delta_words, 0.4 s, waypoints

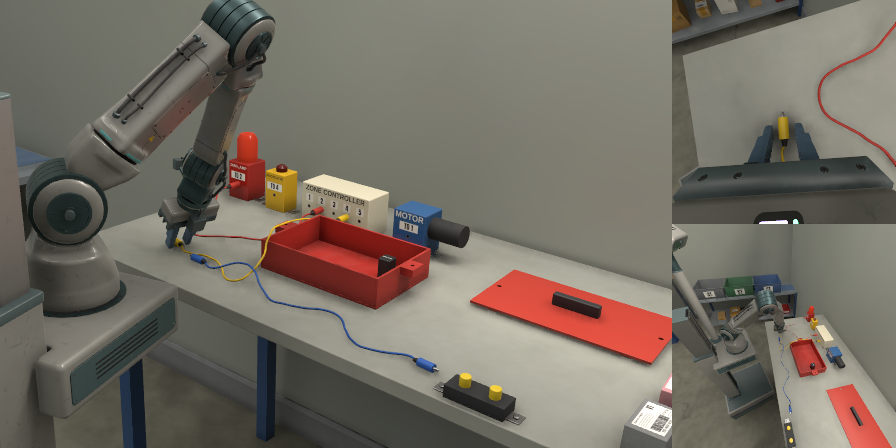R -304 655 1563, -32 86 40, 78 0 63, 30. Base. Camera 1470, 2 36 93, 100 -5 0

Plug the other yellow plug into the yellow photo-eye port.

R up 4 tipaway 0 close 30 B500500500
